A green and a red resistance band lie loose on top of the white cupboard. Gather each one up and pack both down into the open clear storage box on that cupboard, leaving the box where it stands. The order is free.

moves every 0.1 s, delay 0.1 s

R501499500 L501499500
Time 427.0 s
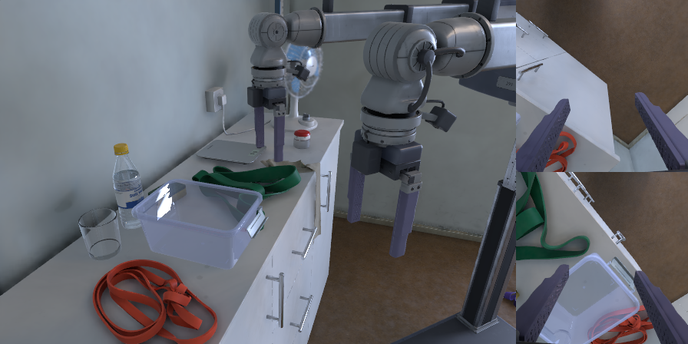C525 R507577435500600500541500409080e530514445 L542577357500600500541500409080e565514368

R504499502499494502500 L496499501499494502500
R508498506499485504500 L487498502499484505500
R514498511499473507500 L476498503499472509500
R519497514499463511500 L466496504499461512497
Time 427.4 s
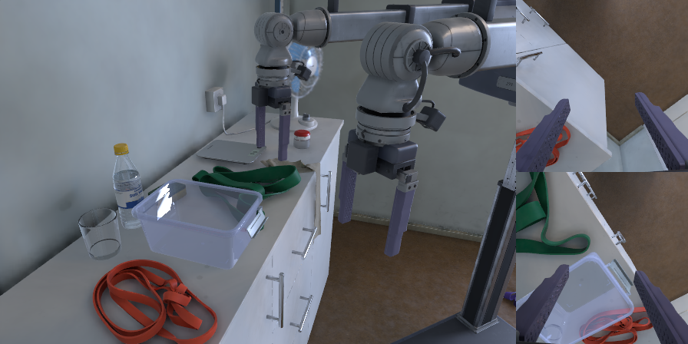C525 R510577437495600498558501419080e536514448 L537577358494600498559502420080e564514369

R523496516501457514500 L460495505502454515500
R523494517504456515500 L459493505505452516500
R522493517507456515500 L459491504508452517500
R522492517509456515500 L458490504510453518497
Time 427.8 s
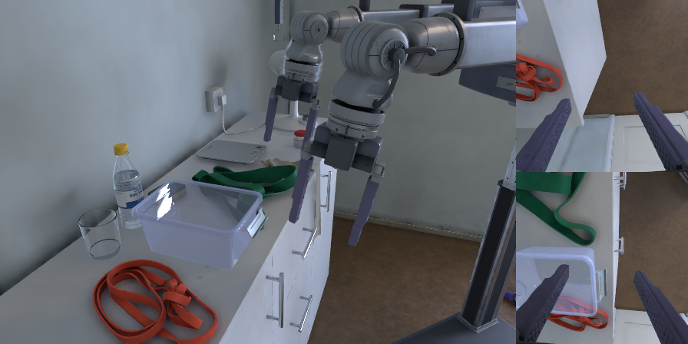C525 R519575444477597494593519468080e556514458 L520575359476597493594522474077e559514373

R522491517512457516500 L458488505513454518500
R522489518515458516500 L459487506517455519500
R523488518518458516500 L459485506520456519500
R522487517520460515500 L460484505522458518500
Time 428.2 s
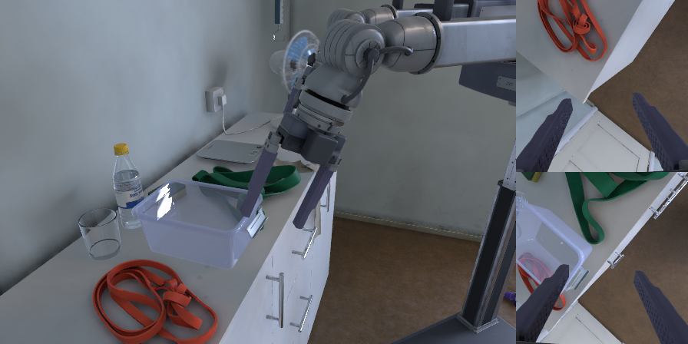C525 R527572451460591493586540530080e575514465 L502571361456589491581544540074e554514375

R522486517522461515500 L459483506525459518500
R522485518524463515500 L460481506528461518497
R523484519527463514500 L460480506531463518500
R522483518529465513500 L461479506532465517500
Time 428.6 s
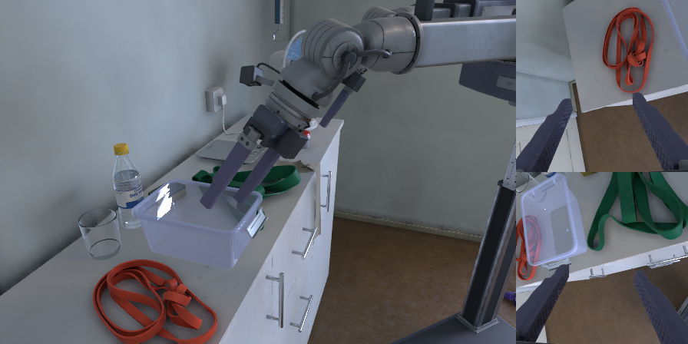C525 R536566459443582496546535581080e594514472 L485564363438579494532532589074e548514375

R519484515527471511500 L466481505530470514496
R515487512522478508500 L474484504524478511500
R509492508514487505500 L484489502515487507500
L494494502507494503500
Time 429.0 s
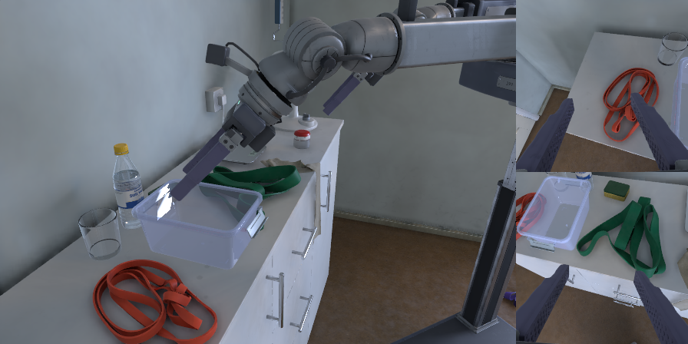C525 R542562464434575500514512598080e605514474 L474558364428570497499503600070e543514374

R501498500501499501500
hold
R501499500
hold
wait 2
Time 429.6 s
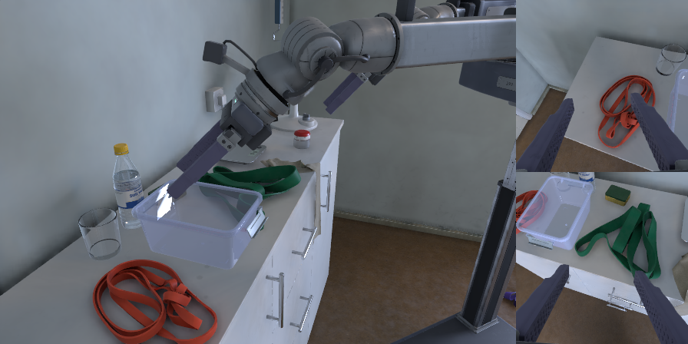C525 R542561464433574501511509599080e607514475 L473558364427569497496500600070e543514374

hold
hold
L501498500
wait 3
R502502501 L501501500
R502506501e501507500 L501505500e501507499
R501511500e500512500 L501510500e501512499
R500516500e499517500 L501515500e501517500
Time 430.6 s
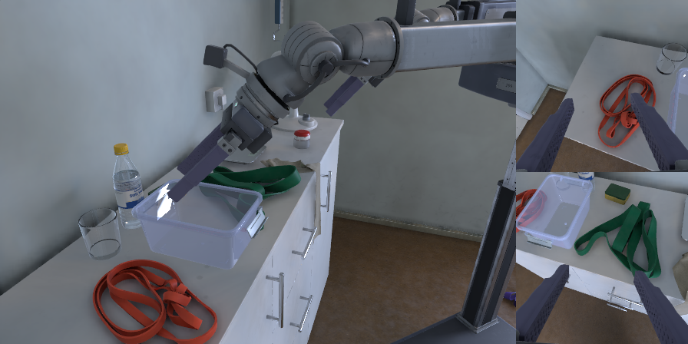C525 R543564464433574501511509599080e607517475 L473560364427569497496500600070e543517374

R500520500e499520500 L501520500e500520500
R501524500e498522500 L501524500e499522500
R501528500e497523499 L500527500e497523500
R501529500e496523500 L500528500500500501500e497523500
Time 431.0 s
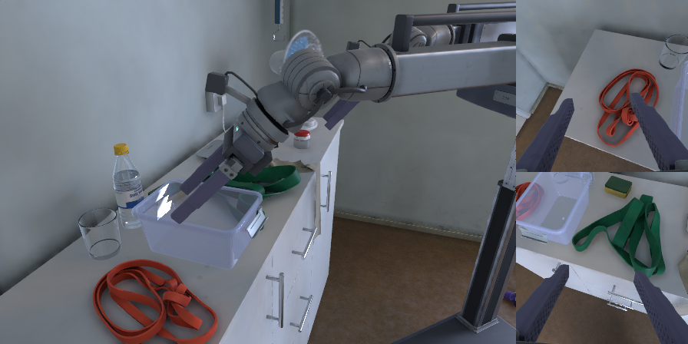C525 R543572464433575501511509599080e607524475 L474568364428569497496500600070e543524374

R500526500e498523500 L501525501e499523500
R501526500e499523500 L501525501e500523500
R501525500e500523500 L501524500e500523500
R501527500e499523500 L501526500e498523499
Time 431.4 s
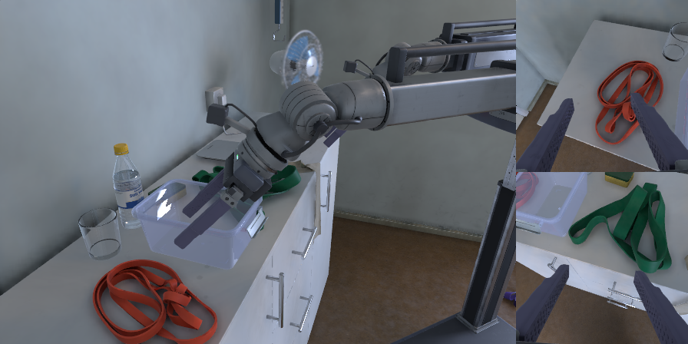C525 R543584464434575501512509599080e606536475 L473580364428570497496500600070e542536374

R500526500e499523500 L501526500e499523499
R501526501e499523500 L500526500e499523500
R501526501e500523500 L500526500e499523500
R501526500e499523500 L501525500e499523500
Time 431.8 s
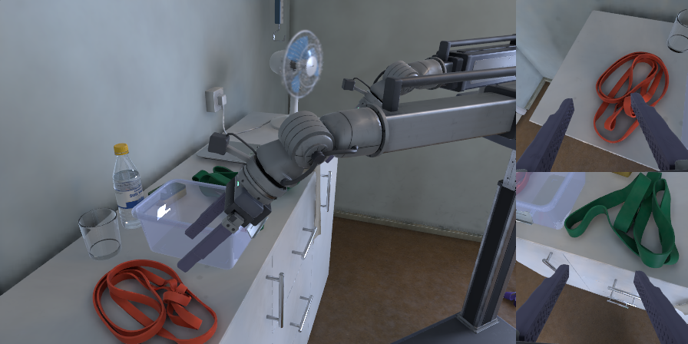C525 R543592464435576501512509599080e606544475 L473589364428570497496500600070e542544374

R500526500e499523500 L501525501e500523500
R501525500e499523500 L501524500e500523500
R501526500e499523500 L501526500e499523500
R501525500e499523500 L501525500e499523499
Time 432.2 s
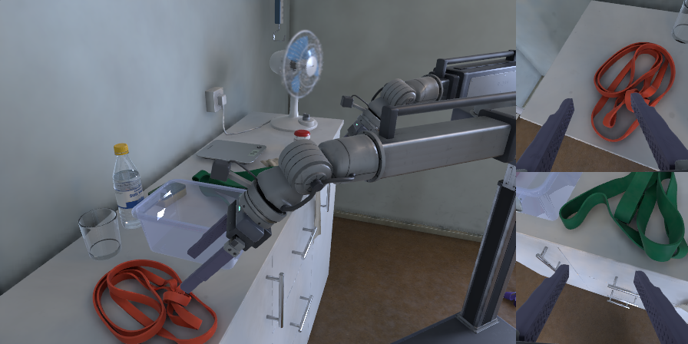C525 R543604464434576501512509599080e606556475 L474600364428570497496500600070e542556374

R500526500e499523500 L500525500e499523500
R501526500e499523500 L500525500e499523500
R501526500e499523500 L501525500e499523500
R501525500e500523500 L501525501e500523500
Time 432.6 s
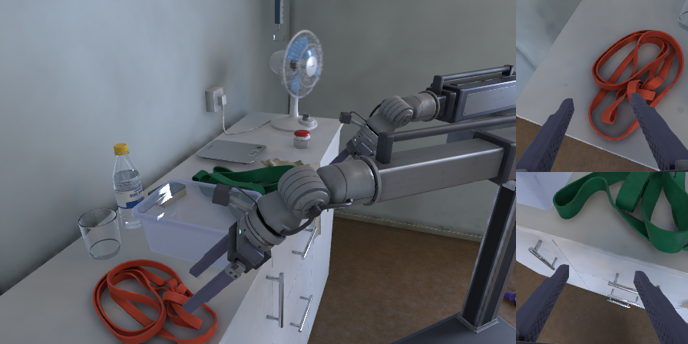C525 R543614464434576501512509599080e606566475 L473610364428570497496500600070e542566374

R500526500e499523500 L501526501e499523500
R500525500e500523500 L500524500e500523500
R501522501e502523500 L501521500e502523499
R501516501e504520500 L501516500e503520500
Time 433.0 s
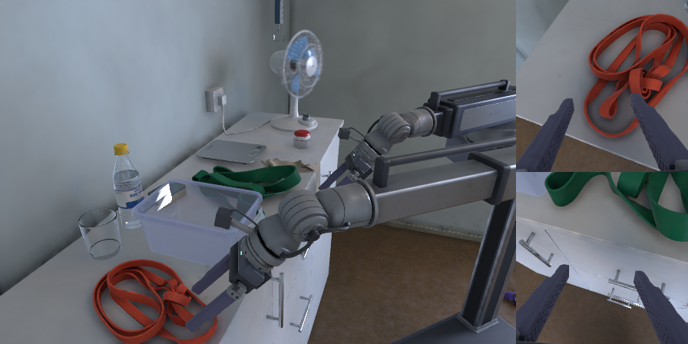C525 R542623464434575501512509599080e606576475 L473620364428569497496500600070e543576374

R501510500e502513500 L501510500e502513500
R501504500e500506500 L501504500e500506500
hold
R501499500
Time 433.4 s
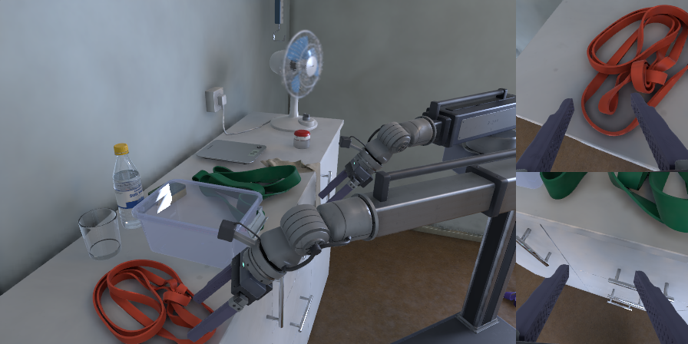C525 R543626464433574501511510599080e607580475 L474623364427568497496500600070e543580374

hold
L500499500
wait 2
L500501500500500498500
L499504500500500497500
L498505500501500496500
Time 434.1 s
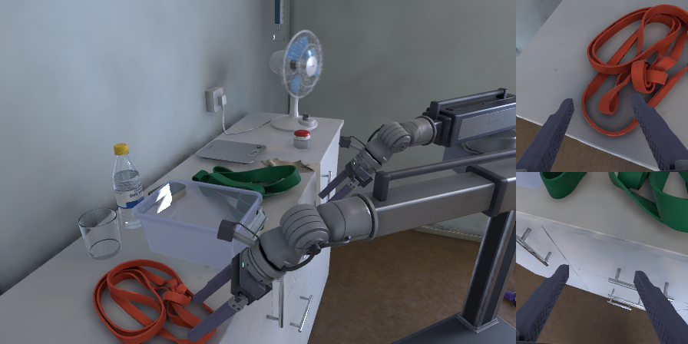C525 R543626464433574501511509599080e607580475 L473623364428569497496500600070e542580374

L499505500501500496500
L500505500500500496500
L501505500500500496500
L500505500500500496500
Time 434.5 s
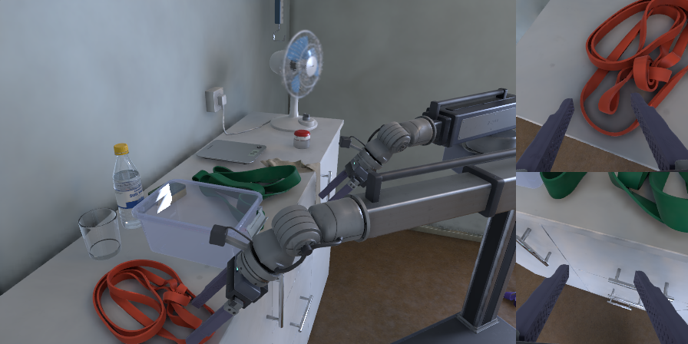C525 R543626464433574501511509599080e607580475 L473626364432573497496500600070e539580374

L500505499500500496500
L500505499500500496500
L501505500500500495500
L500505500500500495500
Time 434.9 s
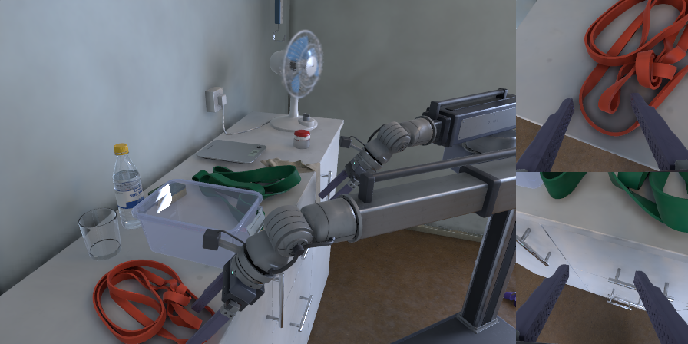C525 R543626464433574501511509599080e607580475 L473628364436577498496500600070e536580373

L500505500500500495500
L500505499500500495500
L500505499500500495500
L501499500500500500500
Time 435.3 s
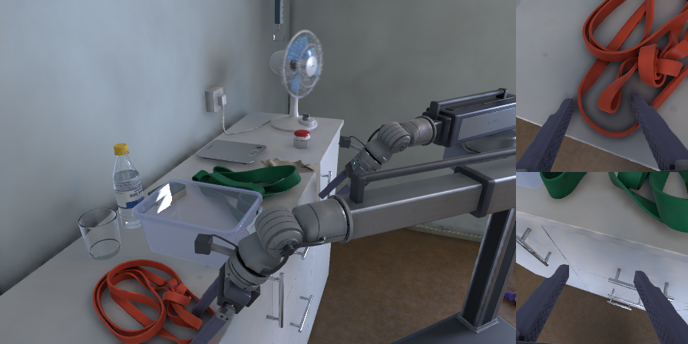C525 R543626464433574501511510599080e607580475 L472631364441581498496500600070e533580373

hold
hold
L500499500500500500500
hold
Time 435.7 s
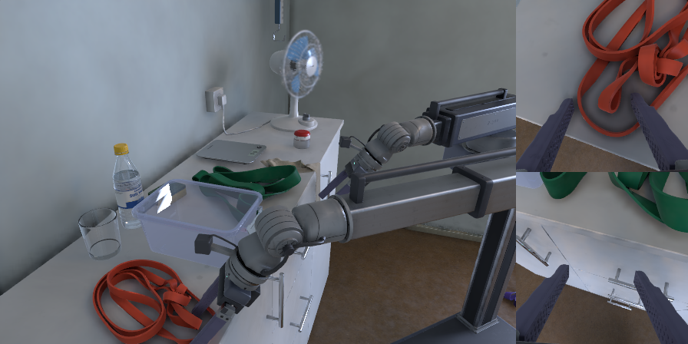C525 R543626464433574501511509599080e607580475 L472631364441581498496500600070e533580373

hold
L500498499500500501500
L500497499500500502460
L500497499500500502460
L501497500500500501460
L501498500
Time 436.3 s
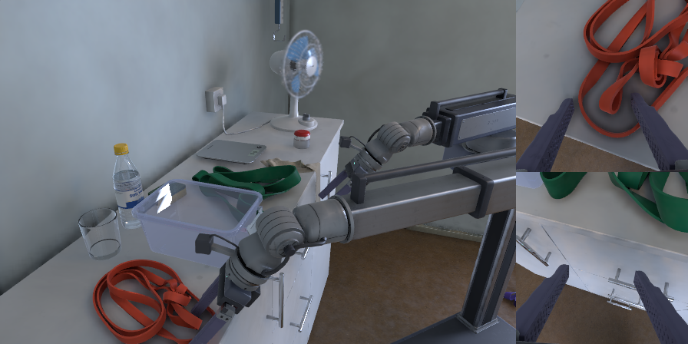C525 R543626464433574501511509599080e607580475 L472630363440580498496500600070e534580373

hold
L501499500500500500460
L501499500500500500460
L501499500500500500490
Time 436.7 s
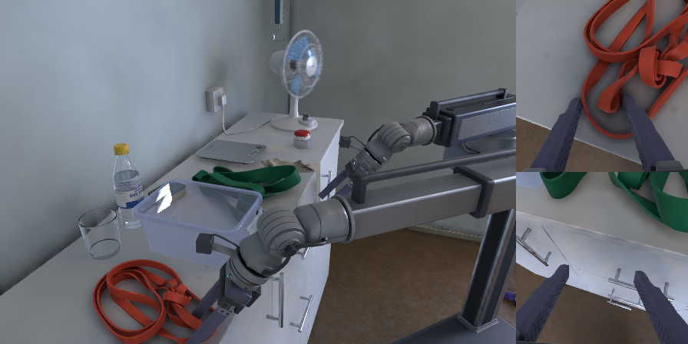C525 R543626464433574501511509599080e607580475 L472630363440580498496500600041e534580373

L500499500500500500490
L500499500500500500490
L500499500500500500490
L501499500500500500491
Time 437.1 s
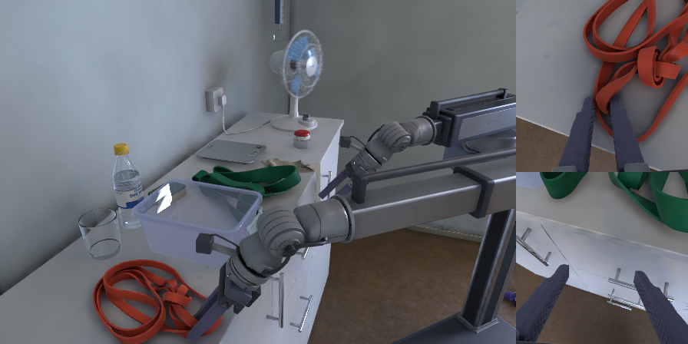C525 R543626464433574501511510599080e607580475 L472630363440580498496500600022e534580373

L501499500500500500490
L501499500500500500491
L500499500500500500494
L501499500500500500494
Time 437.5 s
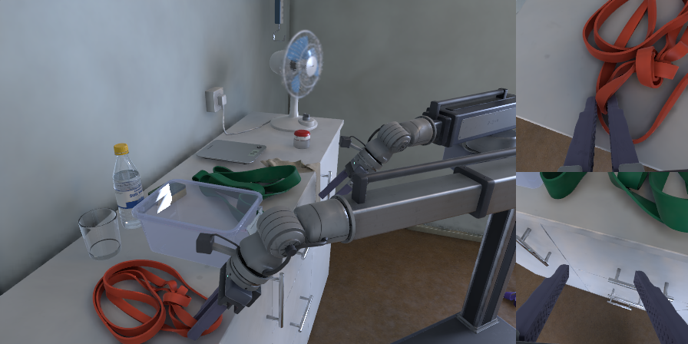C525 R543626464433574501511509599080e607580475 L472630363440580498496500600012e534580373

L501499500500500500492
L501499500500500500491
L500500500500500499494
L500500500500500499494
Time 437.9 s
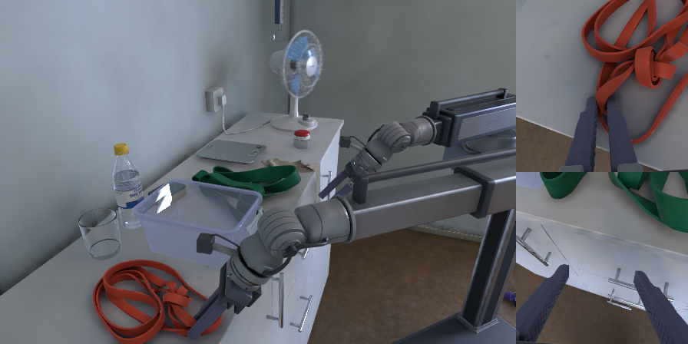C525 R543626464433574501511509599080e607580475 L472630363439579498496499600012e534580373

L501499500500500500494
L501499500499500500494
L501500500499500499495
L500500501500499499495
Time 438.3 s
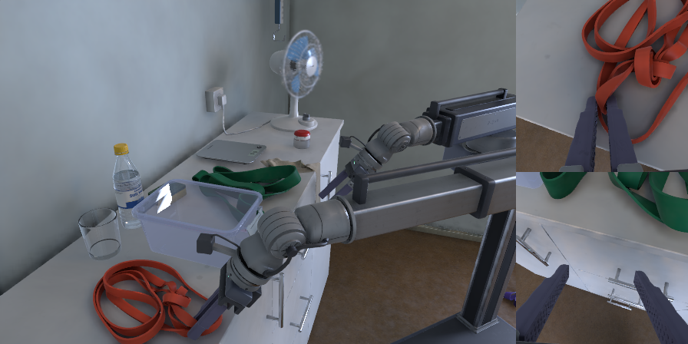C525 R543626464433574501511509599080e607580475 L472630363439579498497500600011e534580373

L500500500500499500495
hold
hold
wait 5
L505498501500500501500
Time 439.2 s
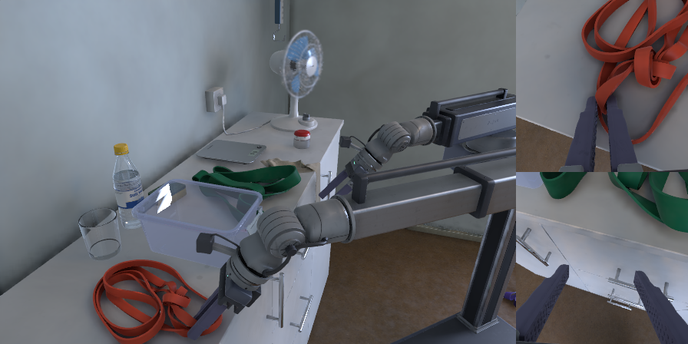C525 R543626464433574501511510599080e607580475 L472630363439580498496500600011e534580373

L509496501500500502500
L515496502500499502500
L520496502500499502500
L527497502
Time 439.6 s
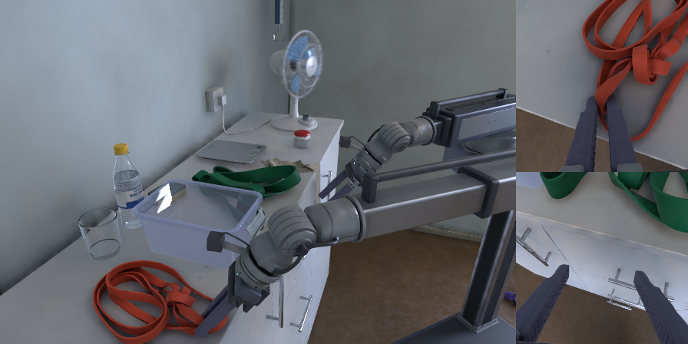C525 R543626464433574501511509599080e607580475 L476629364438578498496500600010e538580373

L531497502500498501500
L529498502
L524499502500497500500
L519499501
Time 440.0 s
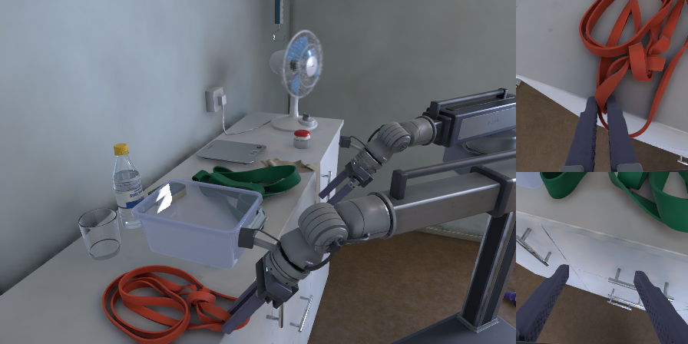C525 R543626464433574501511509599080e607580475 L489628365437577496494499600010e552580376

L513499501500499500540
L507499501500499500500
L503499500
L501499500
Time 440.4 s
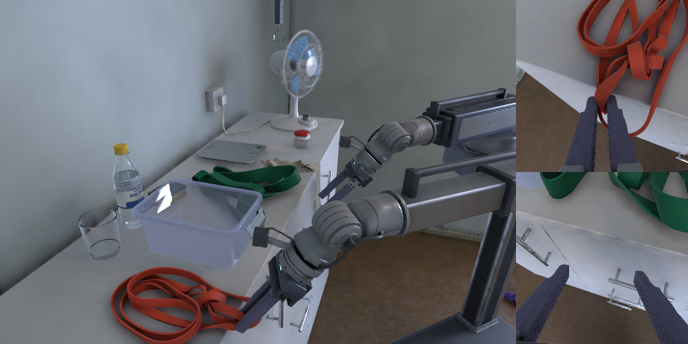C525 R543626464433574501511509599080e607580475 L492629365437578496493499600022e555580377

hold
hold
hold
hold
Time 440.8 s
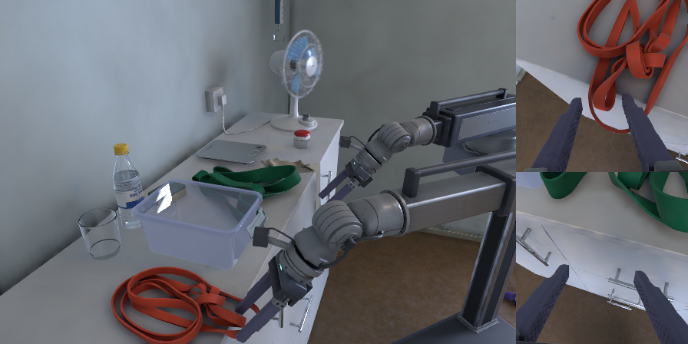C525 R543626464433574501511509599080e607580475 L492629365437578495492499600050e555580377

hold
hold
L499491500499501505500
L497483501499503511516
L493476506500509515500
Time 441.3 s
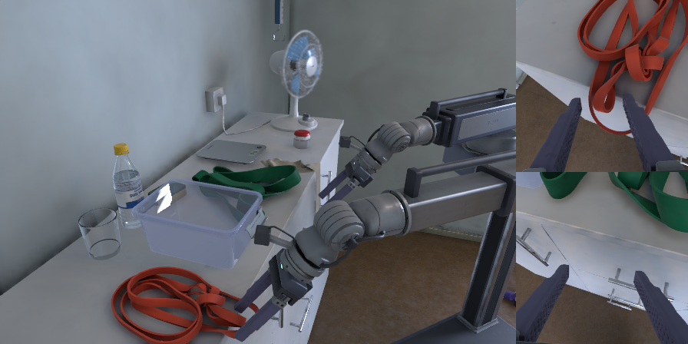C525 R543626464433574501511509599080e607580475 L492626365432573496494500600050e558580377

L487474513500515515528
L478479522501520512500
L472486530501523507518
L469494531501525503500
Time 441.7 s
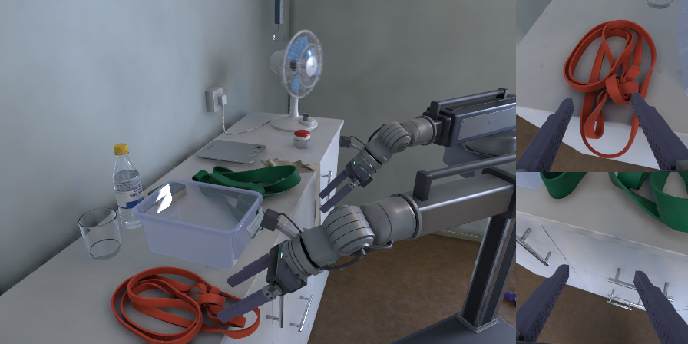C525 R543626464433574501511509599080e607580475 L485618372422561512516500599076e559580374

L471500528501525499500
L478505519501520496500
L485506512500514495500
L493504506500508497500
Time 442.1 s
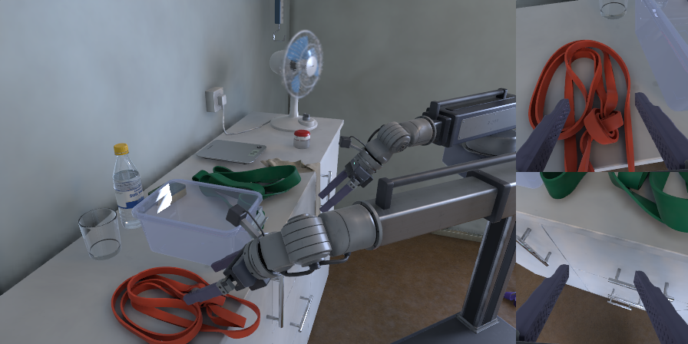C525 R543626464433574501511509599080e607580475 L473620382432563537547498588080e539580367

hold
hold
L501499500500500500500
hold
L501501500499500499500
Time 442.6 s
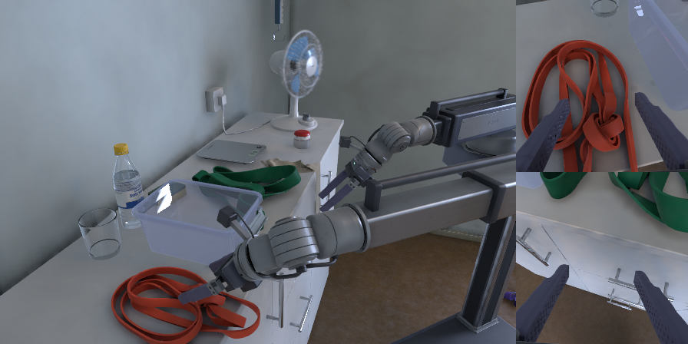C525 R543626464433574501511509599080e607580475 L473620382434564539549497587080e538580367

L501504500499499497500
L501508500498499495500
L501512500496499493500
L502515501494500491500
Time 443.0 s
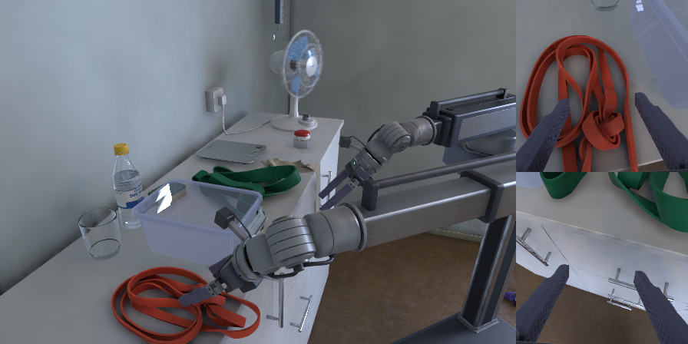C525 R543626464433574501511509599080e607580475 L473622382436567538548497587080e536580368

L503516502493501491500
L504513502493502492500
L504510502494503494500
L503506502496503497500
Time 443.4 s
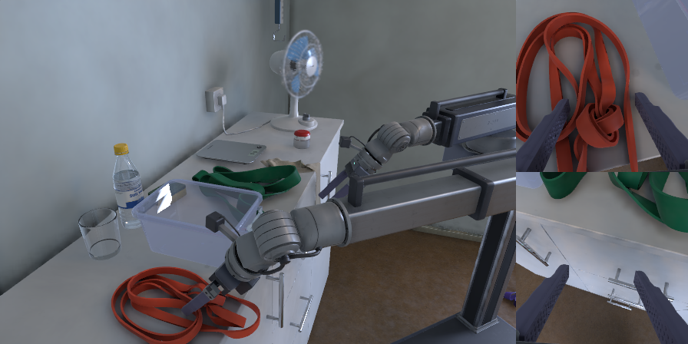C525 R543626464433574501511509599080e607580475 L474629383446578532549499587080e531580372

L502502501498501499500
hold
hold
L500499500500500500460
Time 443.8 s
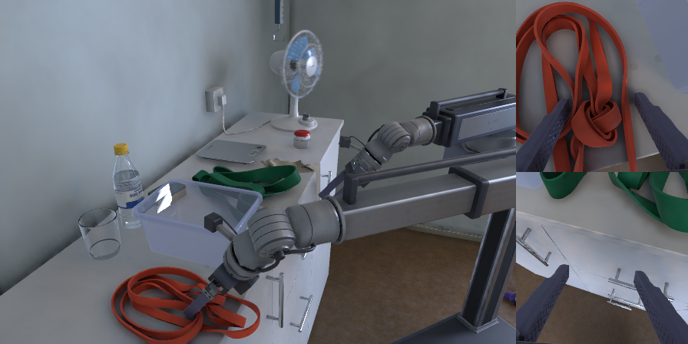C525 R543626464433574501511509599080e607580475 L474630383449580530551500586080e530580372

L500499500500500500460
L501499500500500500460
hold
L501498501500500500460
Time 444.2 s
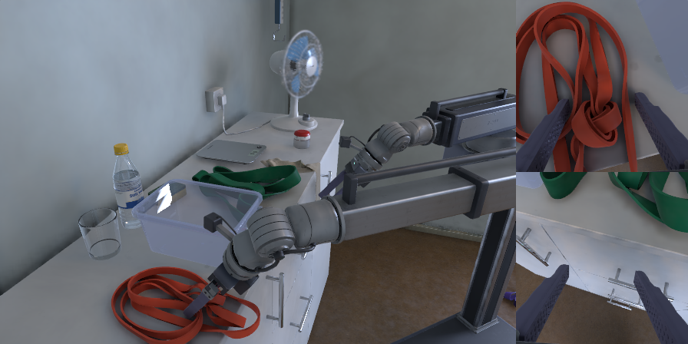C525 R543626464433574501511509599080e607580475 L474630383449580530551500586071e530580372

L500498501500500500460
L500498501500500500490
L500499500500500500490
L501499500500500500490
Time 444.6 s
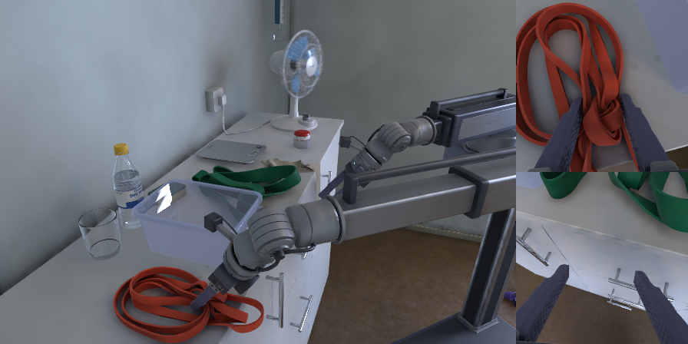C525 R543626464433574501511509599080e607580475 L474630383449580530551500586037e530580373

L500499500500500500490
L499499500500500500490
L500499500500500500490
L501499500500500500490
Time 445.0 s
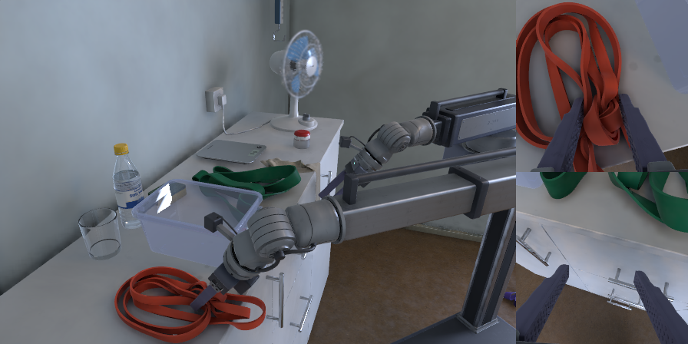C525 R543626464433574501511509599080e607580475 L474630383449580530551500586035e530580372

L500499500500500500490
L500499500500500500490
hold
L500499500500500500490
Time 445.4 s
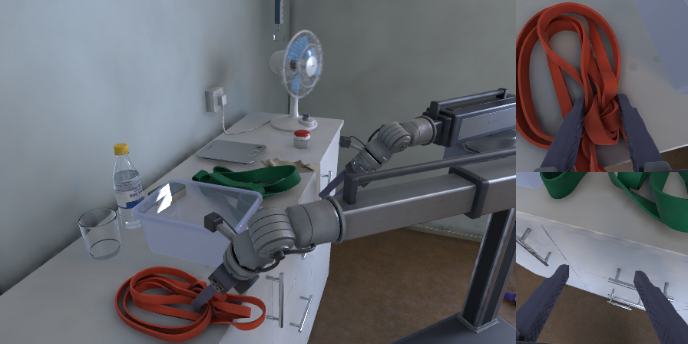C525 R543626464433574501511509599080e607580475 L474630383449580531551500586035e530580372

L500499500499500500490
L500500500499500500490
L500499500500500500490
L500499500500500500490
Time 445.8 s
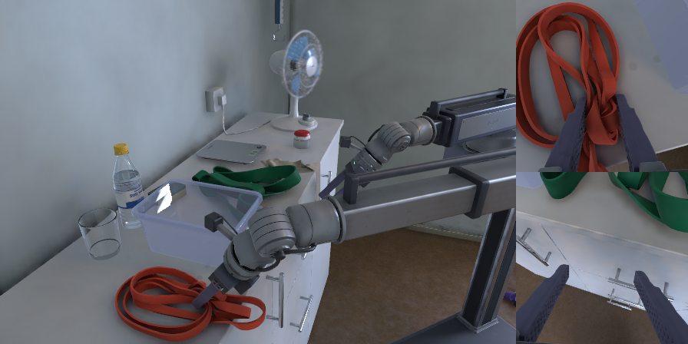C525 R543626464433574501511510599080e607580475 L474630383449580530551500586033e530580372

L500500500500500500490
hold
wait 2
R500498500 L500498500
R500495500e500496500 L500495500e500496501
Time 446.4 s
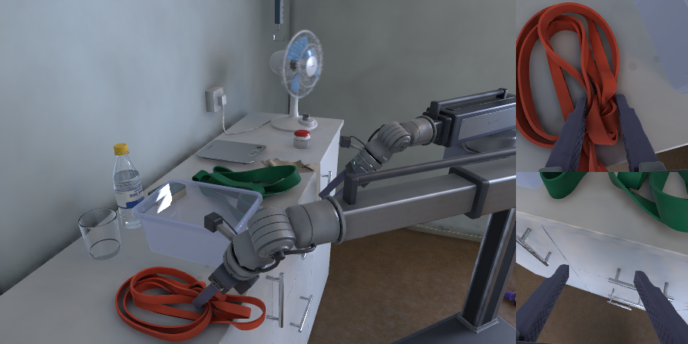C525 R543626464433574501511509599080e607580475 L474630383449580531551500586033e530580372

R500490500e500491500 L500491500e500491501
R501485500e500486500 L500485500e500486502
R501480500e500481500 L501480500e501481501
R501476500e501479500 L501475500e502479501
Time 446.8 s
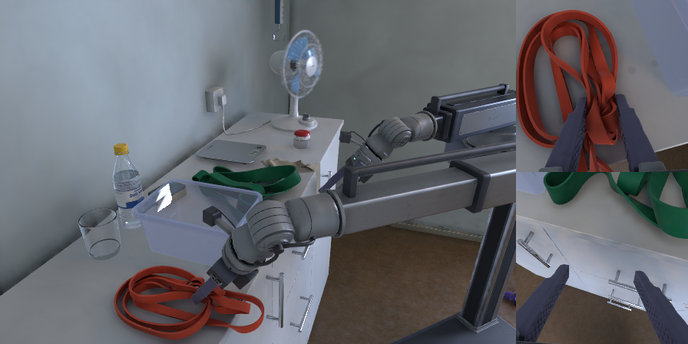C525 R543621464433574501511509599080e607574475 L474625383449580531551500586033e530574372

R501473500e502477500 L501472500e503477500
R501469500e504476500 L501468500499499500500e505476499
R501470500e503477501 L501469500e504477500
R501470501e502477500 L501470500e503477500
